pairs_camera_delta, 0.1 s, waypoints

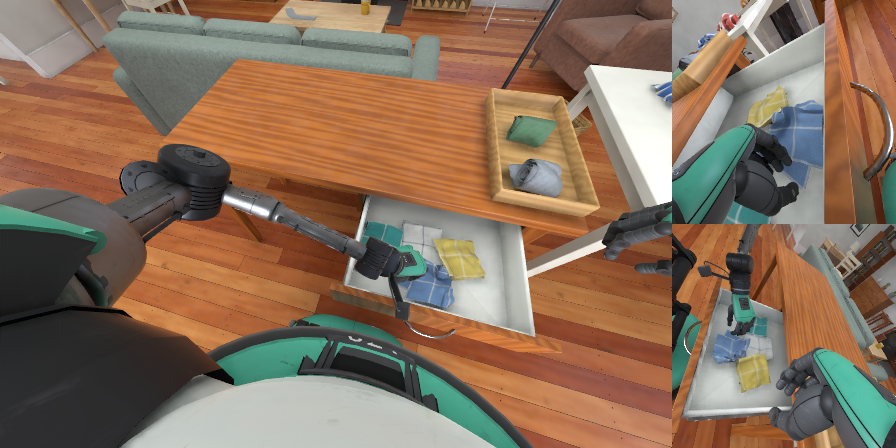R 454 53 344, 7 50 86, -72 -58 39, 23, tips 15 28 124, 21 66 126, 4 66 126, -12 66 121, -27 68 110. L 181 144 597, 3 49 87, -95 27 -12, 22, tips 15 -29 124, 21 -65 125, 4 -65 126, -13 -66 122, -27 -68 109. Base. Head 15 54. Camera 1277, -3 -49 -87

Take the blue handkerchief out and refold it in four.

R: position x=+0 y=+0 z=+0 rotation rx=+0.1 ry=+0.0 rz=+0.7 grip=+1 thumb thumb_x=+0 thumb_y=-1 thumb_z=+0 index index_x=+0 index_y=+1 index_z=+0 middle middle_x=+0 middle_y=+0 middle_z=+0 ring ring_x=+0 ring_y=+1 ring_z=+1 little little_x=-1 little_y=-1 little_z=+0 | L: position x=-1 y=+3 z=+5 rotation rx=+0.0 ry=+0.0 rz=-0.1 grip=+1 thumb thumb_x=+0 thumb_y=+0 thumb_z=+0 index index_x=+0 index_y=+0 index_z=+0 ring ring_x=+0 ring_y=+0 ring_z=+0 little little_x=+0 little_y=-1 little_z=+0 | base forward=+0 left=+0 turn_left=+0.0 | head pan=-0.8 tilt=+0.1
